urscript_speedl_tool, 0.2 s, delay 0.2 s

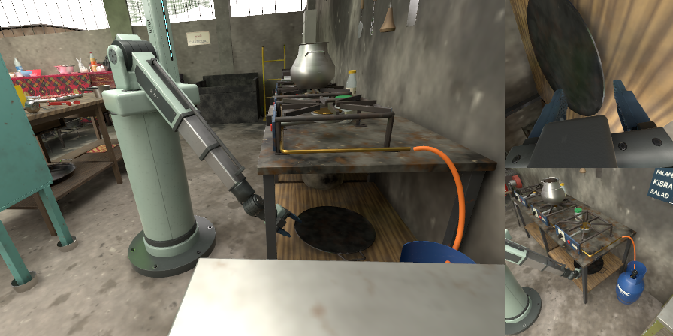R 127 653 874, 70 67 23, -63 74 -23, 66. Camera 954, -3 39 92, 100 6 0

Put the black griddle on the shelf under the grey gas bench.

speedl(in_tool([-0.054, -0.086, -0.163, 0.02, 0.08, -0.01]), a=5)
rq_move(3)
